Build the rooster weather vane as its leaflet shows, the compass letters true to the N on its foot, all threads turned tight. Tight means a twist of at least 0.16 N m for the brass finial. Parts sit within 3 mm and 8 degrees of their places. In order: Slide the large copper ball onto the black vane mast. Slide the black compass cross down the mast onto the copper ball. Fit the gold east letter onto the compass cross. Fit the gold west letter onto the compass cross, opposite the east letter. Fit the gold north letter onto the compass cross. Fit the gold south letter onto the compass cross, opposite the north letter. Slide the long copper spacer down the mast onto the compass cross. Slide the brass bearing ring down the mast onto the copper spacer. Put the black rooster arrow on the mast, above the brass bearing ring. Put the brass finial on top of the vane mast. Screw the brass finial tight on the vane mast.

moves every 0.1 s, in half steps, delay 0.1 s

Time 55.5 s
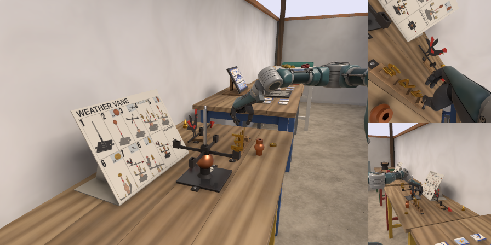C516 R562579514515594530410501543026t515526624i524567625m507567625r490540566l479539560e655532515

hold
hold
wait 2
R500512500
R501528504e504508499
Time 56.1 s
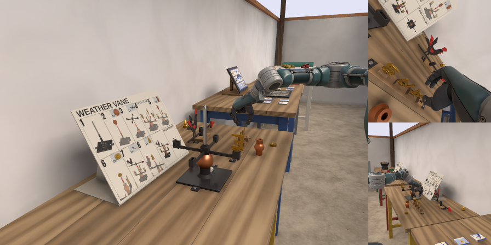C516 R562579515515594531410500543026t515526624i524567625m507567625r490540566l479539560e655532516

R504542509e506512499
R505548513
R507544513
R506534509
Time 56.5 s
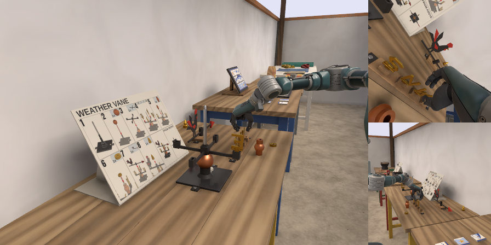C516 R563588517515594530410500543026t515526624i524567625m507567625r490540566l479539560e657535515

R503524505
R501516504500500500500
R502510500
hold
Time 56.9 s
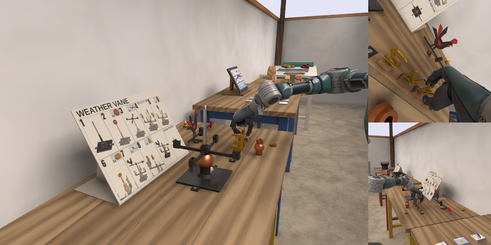C516 R564593519515594530410501543026t515526624i524567625m507567625r490540566l479539560e658537515

hold
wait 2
Rt500505500i500495500m500496500
R500498498
Rt500505500i500495500m500496500
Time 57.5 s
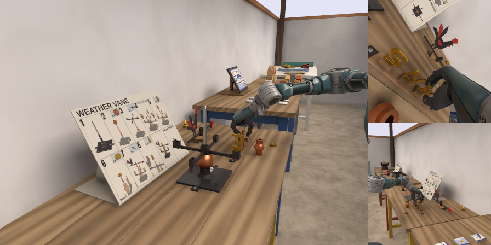C516 R564594519515594530410501543022t515528624i524565626m507566625r490540566l479539560e658538515

Rt500505500i500494500m500496500
Rt500504500i500495500m500496500
Rt500505500i500494500m500496500
Rt500505500i500494500m500496500
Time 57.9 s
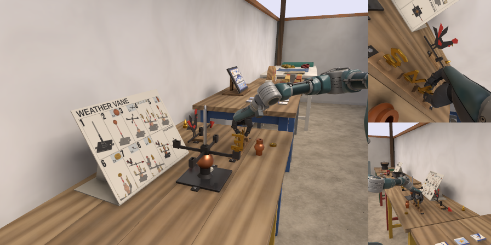C516 R564593519515594530410501543010t515534624i524558626m507561625r490540566l479539560e658538515

Rt500505500i500494500m500496500
Rt500505500i500494500m500496501
Rt500502500i500498499m500495500
Rt500500499m500495500
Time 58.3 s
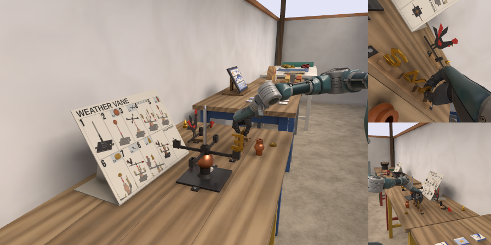C516 R564593519515594530410501543002t515538625i524554627m507556626r490540566l479539560e658538515

Rt501505499i499494498m500499499
Rt501512497i499494498m499498499r500500499l500500499
Rt502518494i498493497m499496497r500500497l501500497
R501494496t502519493i498492497m499495497
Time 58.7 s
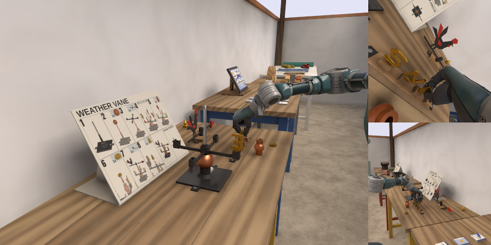C516 R564593519515594530410500543000t515538625i525552626m506554625r490540565l478539559e658538515

R501484498m500494497r500500497
R501472498t502517494i497491497r500500497l501500498
R501460498i497491497l500500498
R501454498
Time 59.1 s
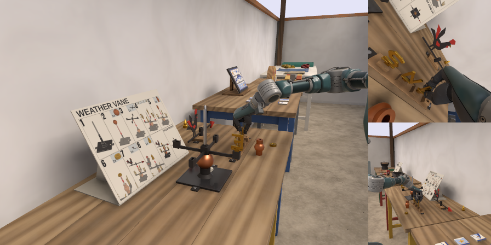C516 R564590519515594530410501543000t515538625i524552626m506553625r490540562l479539556e658537515

R500452498r500500497l500500498
R490452494500496500500e492472502
R474448488500488500500i498493497r500501497l500501498
R456446480500478500500
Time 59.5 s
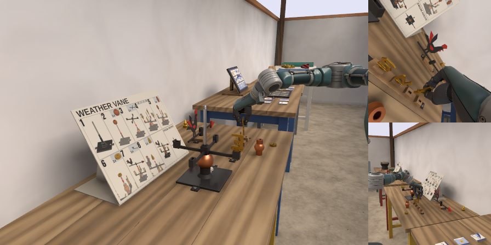C516 R562579519514594531409500541000t514539625i524551626m507554625r491540559l479540554e658532516

R438446468500470500500
R432452459502466500500i498495498m499493496r499501499l500501498
R435460455500462502500
R441472453500462502500
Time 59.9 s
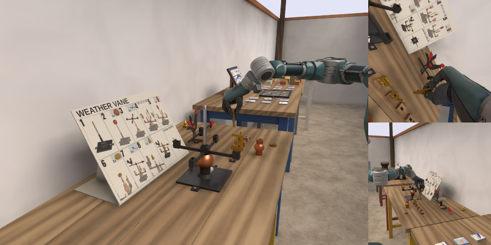C516 R549569512506594533402500519000t513538625i524549625m507555625r490541557l478541552e649527515

R445478452500462502500r500501499l500501499
R447484452500462502500e461494493
R448488451500462502500e463494493
R450490451500462502500e463498491
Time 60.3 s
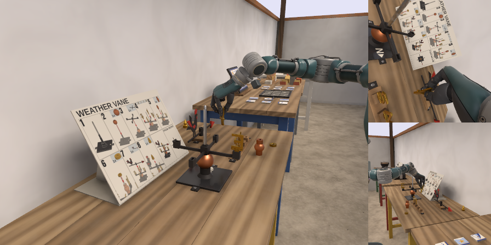C516 R536564502495594533400498490000t513538625i524549625m506555625r490542556l478542551e641526514

R452492450498462500500
R454496450498462500500
R454496450499462502500t505518494m499492496r500501500
R454496450500462502500
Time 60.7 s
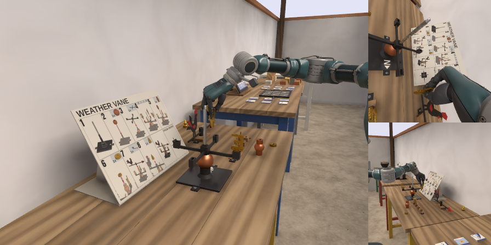C516 R525563492485594530407497462000t513538625i524549625m506555625r490542556l478542551e632526511

R454498450500462500500
R451498446498462500500
R451498444499462502500
R448498443500462502500
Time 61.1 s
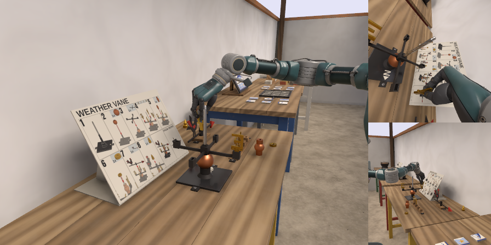C516 R514563481476594523422496438000t514538625i524549625m506554625r490543556l478542551e622528507

R446496441500462500500
R444494440500464500500e428502450
R444494440500468502500e431496447
R449492447500474502500
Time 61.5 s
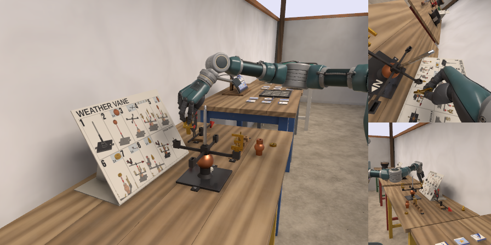C516 R501562469470594515442495419000t514538625i524549625m506554625r490543556l478542551e608530498

R463494460500482500500i499496499
R477496475500490500500
hold
hold
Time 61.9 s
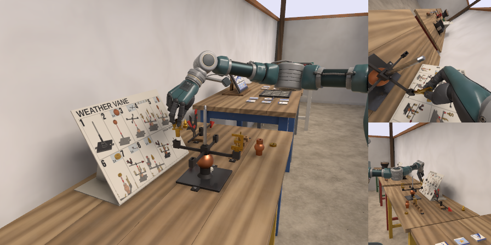C516 R494561461468594512452494413000t514539625i524551626m506554625r490543556l478542551e597529489

R502498500
hold
hold
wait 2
R500502498499504502500
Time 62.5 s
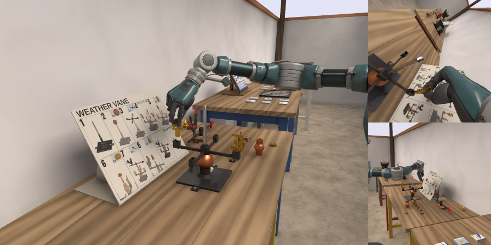C516 R494561461468594512451494413000t515539625i525551626m506554625r490543556l478542551e597529489

R499506496497508505500
R499510496495512505500
R500512498495512505500
R501512498497508505500
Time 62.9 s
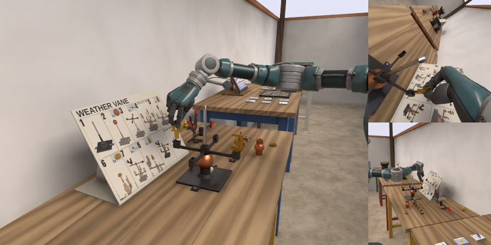C516 R493563461466593511446490416000t515539625i525551626m506554625r490543556l478542551e599531490

R501512498
R501514498
R501516498
R501516496
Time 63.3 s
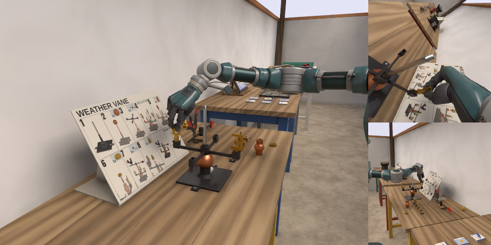C516 R493566461465593511444489418000t515539625i525551626m506554625r490543556l478542551e600533491

R499516496
R500518498
R501520498
R501516498
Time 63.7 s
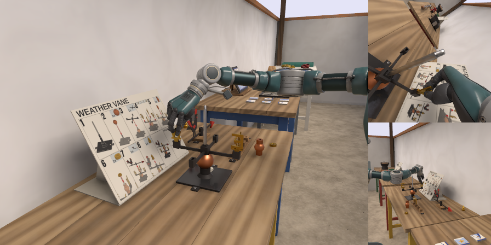C516 R493570461465593512444489418000t515539625i525551626m506554625r490543556l478542551e600535491

R500510498
hold
hold
R501500498
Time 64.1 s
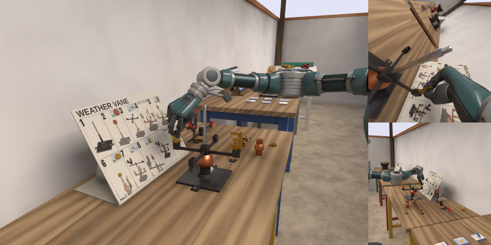C516 R493572461465593512444489418000t514539625i525551626m506554625r490543556l478542551e600537491

R501498498
R501496498
R501494498
hold
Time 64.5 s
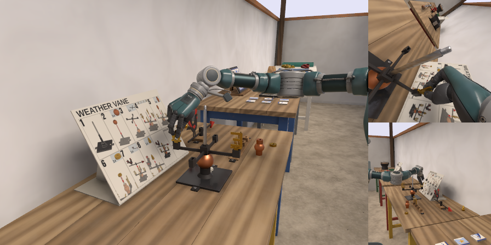C516 R493572461465593512444489418000t515539625i525551626m506554625r490543556l478542551e600537491

hold
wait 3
Rt502509497i499497499m500496498
Rt499500500i500501500m500499500
Rt500499500m500501500
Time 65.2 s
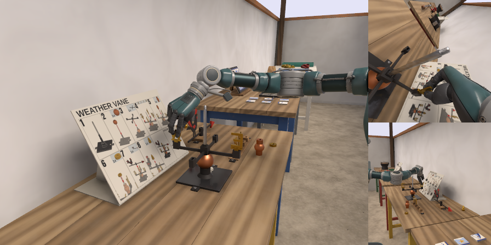C516 R493571461465593511444489418000t514538625i525551626m506555625r490543556l478542551e600536491

Rt500499500i500503501m500502500
Rt501499500i501507502m500503500
Rt501498500i501508502m500503500
Rt501493499i499506498m500508500r500499502l500498503
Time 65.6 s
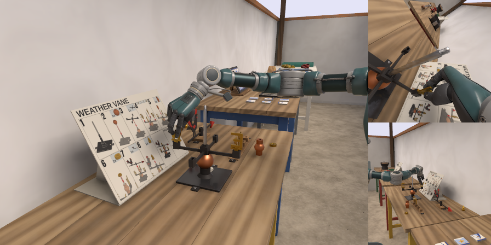C516 R493571461465593512444489418005t514536625i525555627m506557625r490543556l478542551e600536491

Rt501490499i499512499m500513500r500498506l500499503
Ri499512499m500510500r500499505l501498506
Ri500509500m500504500r500499503l501499503
Rr500500502
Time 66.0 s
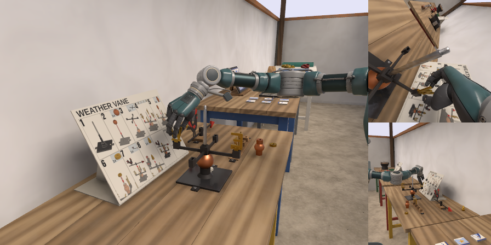C516 R493571461465593512444489418026t515527624i524567626m506569625r490541561l478540555e600536491

Ri500500499r500500502l500500502
Rr500500502
R501498498r500500502
R503490497t500501500r500500502l500500502
R509480496r500500502e501482506
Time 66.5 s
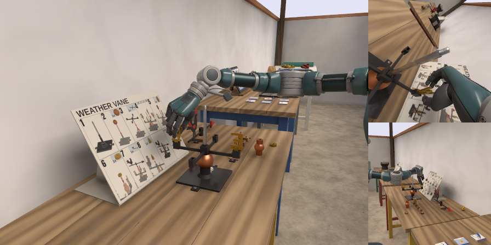C516 R493571461465593511444489418027t515526624i524567625m506568625r490541564l478540558e600536491

R515468494e504478509
R519456493r500499501e507476511
R521456495500502498500l501499501
R520468499499504496500
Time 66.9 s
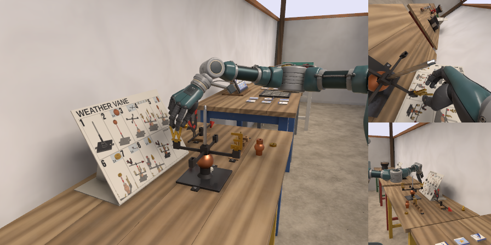C516 R496563460465593512444489418026t515527624i524567625m506568625r490540566l478540559e602532493

R527482510497510495500
R541492523494516491500
R552496536493522487500
R556498542490526484500
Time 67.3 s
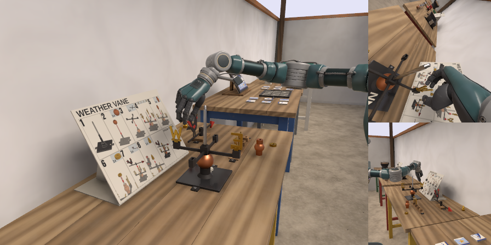C516 R504560464471595511436490424026t515527624i524567625m506568625r490540566l479539560e607529498

R556500542485530483500
R553504540485530483500e544494528
R551504539486530485500e548494527
R547504538484530485500e545494524
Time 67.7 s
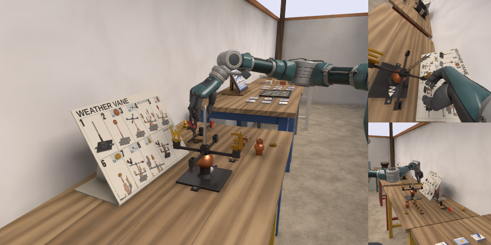C516 R516560473485599506420491440026t515527624i524567625m506568625r490540566l479539560e617528505

R547508538482530486500e545500522
R544508536482530486500e542506518
R542508537483530488500e546512517
R542508537481530490500e548510517
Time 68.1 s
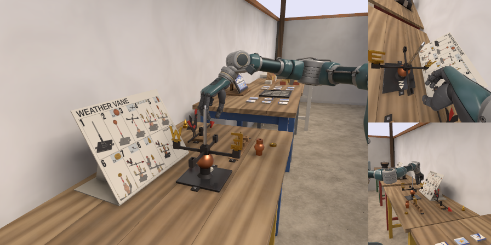C516 R527562482495600495408494461026t515527624i524567625m506568625r490540566l479539560e628528510

R543510539479530491500e551512516
R541512539479530491500e551510514
R539514540480530493500
R539516540480530495500
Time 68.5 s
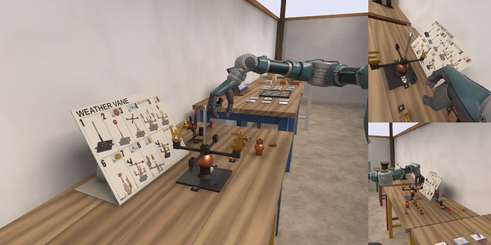C516 R536564490499598480401495484026t515527624i524567625m506568625r490540566l479539560e639530513

R539518542478530495500
R539522542477530498500
R540524544477530500500
R542528543477530500500
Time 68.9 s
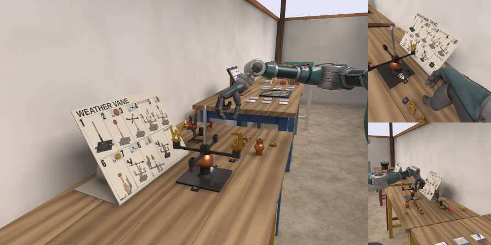C516 R545568499495593464400497507026t515527624i524567625m506568625r490540566l479539560e651534515

R542532545478530502500
R545534548478528503500e563518496
R547534548478528503500e564512494
R549534547481526505500
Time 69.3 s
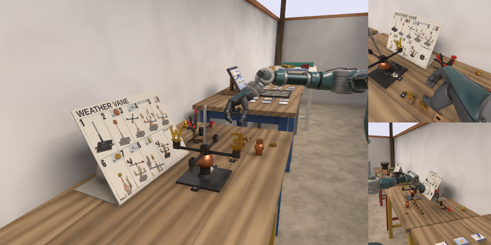C516 R554575510484586451404499529026t515527624i524567625m506568625r490540566l479539560e664538515

R545532538484520504500
R535524530490514502500
R521512517494508501500
hold
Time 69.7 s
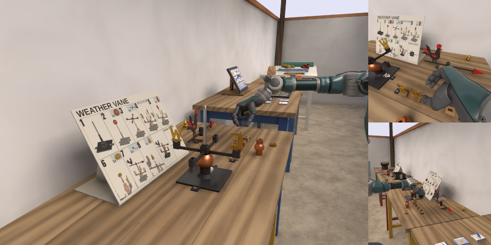C516 R563581518475580446409500542026t515527624i524567625m506568625r490540566l479539560e675541513

R502500500
hold
hold
hold
R495510487500502502500
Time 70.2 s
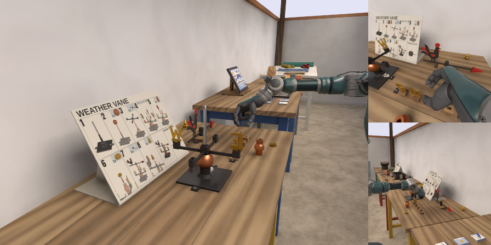C516 R563581518474580445410500543026t515527624i524567625m506568625r490540566l479539560e677541513

R490522478
R486536470502502500500
R485542467502502500500
R486538469
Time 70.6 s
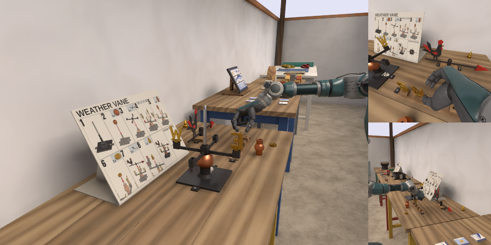C516 R561587514473580446410500544026t515527624i524567625m506568625r490540566l479539560e676543512

R490530476
R493522481
R494516485
hold
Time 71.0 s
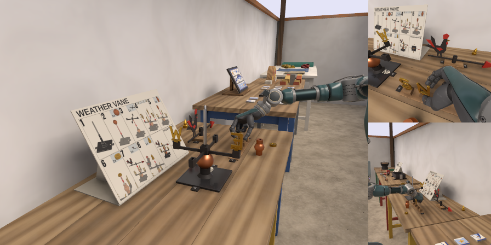C516 R559594510473580446410499544026t515527624i524567625m506568625r490540566l479539560e674546512

hold
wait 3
Rt500505500i500495500m500495500
hold
Ri500495500
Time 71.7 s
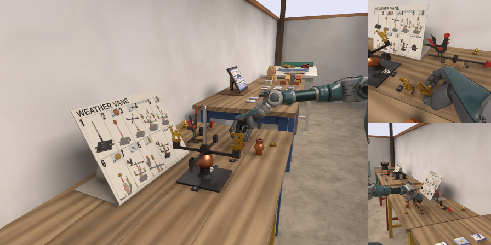C516 R559594509473580446410499544022t515529624i524565625m506566625r490540566l479539560e674546512

Rt500504500i500495500m500495500
Rt500504500i500495500m500495500
Ri500495500m500495500
Rt500504500i500495500m500495500
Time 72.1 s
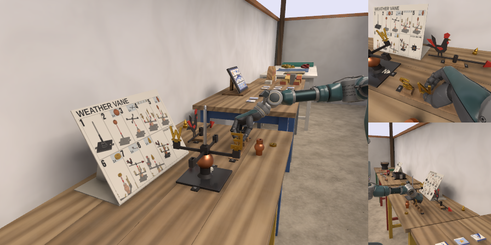C516 R559594509473580446410499544010t516534624i524559625m506559625r490540566l479539560e674546512

Rt499504500i500495500m500495500
Rt499504500i500495500m500495500
Rt500504500i500495500m500495500
Rt500502499i500498499m500499499
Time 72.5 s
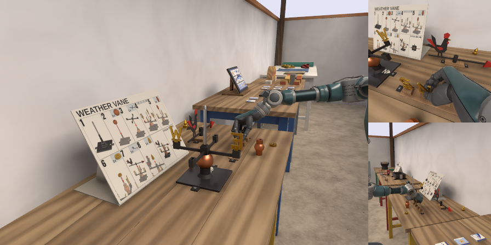C516 R559594509473580446410499544002t515537625i524554626m506554626r490540566l479539560e674546512

Rt501508497i499497498m500497498r500500499l500500498
Rt501513495i498495497m500495497r500500497
Rt502515495i498494498m500494497l501500497
R499494496i498493498m499494497r500500497
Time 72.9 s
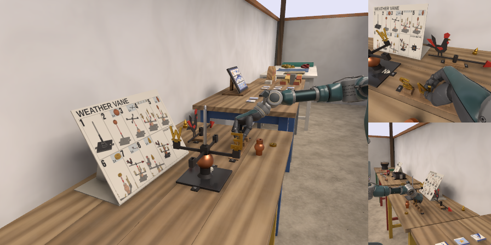C516 R559594509473580446410499544000t515539624i524553625m507554625r490540564l479539558e674546512

R499486496r500500497l501501497
R501476498t501512496i499493497r500500497
R501468498r500500497l500500498
R501462498r500500497l500500498
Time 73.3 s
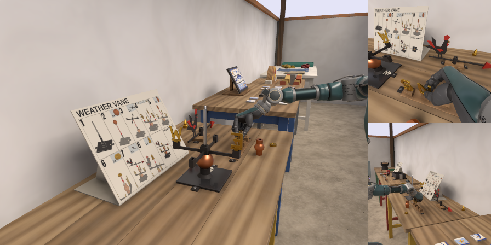C516 R559591509473580446410499544000t515539624i524553625m506554625r490540561l479540555e674545512

R501456498e503480503
R497456497t502513495r500501497l500501498e499478504
R490456492500502500500
R477454483
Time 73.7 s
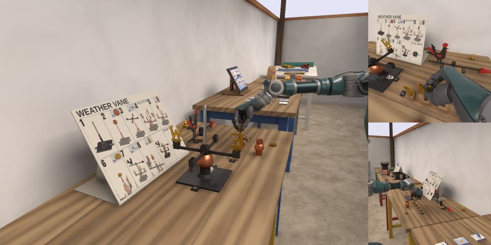C516 R558582509473580446410499544000t515539624i524553625m506554625r491540558l479540553e675541513

R463446474500502500500r499501499l500501499
R449442461500504498500
R443444446500506498500
R442456434500508498500m500493497r500502499l500501499
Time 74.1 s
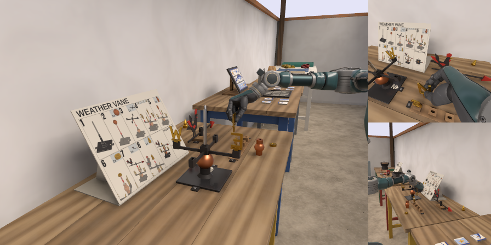C516 R549571503472580446411500547000t515539624i524553625m506554625r490541557l478541552e668538514

R444470425498508499500e439482503
R448478424e440484501
R452482434500504500500e444490498
R462488448500504500500e451496496
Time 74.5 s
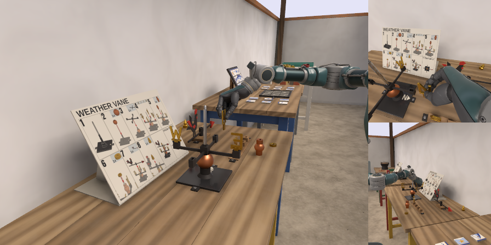C516 R537564488471579446413502550000t515539624i524553625m506554625r490543556l478542551e655534515

R472490462e466498496
R484492477500502500500e479498497
R493494489e489498499
R499498496e500502500
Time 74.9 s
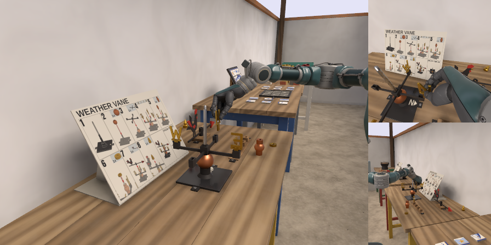C516 R532563481470579447414502552000t515539624i524553625m506554625r490543556l478542551e647533515

hold
hold
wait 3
R495500487501498504500
R490502476503498505500
